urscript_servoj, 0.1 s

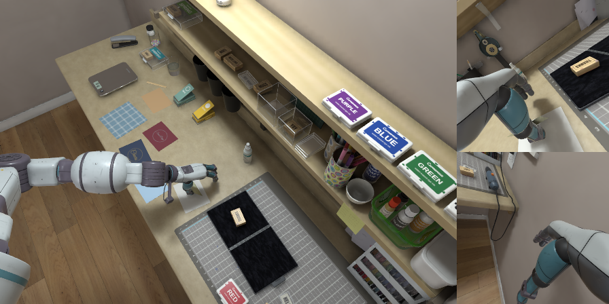R joints -11 17 -20 143 -8 -85 26, 360 -126 76, 0 0 -100, 100 0 0, 119, tips 21 -14 152, 30 130 154, 6 130 155. L joints -39 37 38 115 20 -45 44, 312 716 49, 15 13 -98, -75 -64 -20, 84, tips 21 -6 153, 30 -110 154, 5 -111 155. Torso joints 556. Camera 552 147 1173, -12 55 -83, 98 19 -2
servoj([-0.1836, 0.3046, -0.3522, 2.4986, -0.1399, -1.4754, 0.4546]) # right
rq_move(0) # right
set_thumb([0.021, -0.014, 0.152]) # right
set_index([0.030, 0.130, 0.154]) # right
set_middle([0.006, 0.130, 0.155]) # right
servoj([-0.6855, 0.6478, 0.6690, 2.0119, 0.3436, -0.7851, 0.7689]) # left
rq_move(74) # left
set_thumb([0.021, -0.006, 0.153]) # left
set_index([0.030, -0.110, 0.154]) # left
set_middle([0.005, -0.111, 0.155]) # left
set_torso([0.556])

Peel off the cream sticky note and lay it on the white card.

servoj([-0.1861, 0.3055, -0.3511, 2.4988, -0.1389, -1.4735, 0.4553]) # right
servoj([-0.6746, 0.6558, 0.6584, 1.9944, 0.3334, -0.7739, 0.7754]) # left
rq_move(75) # left
set_thumb([0.022, -0.006, 0.154]) # left
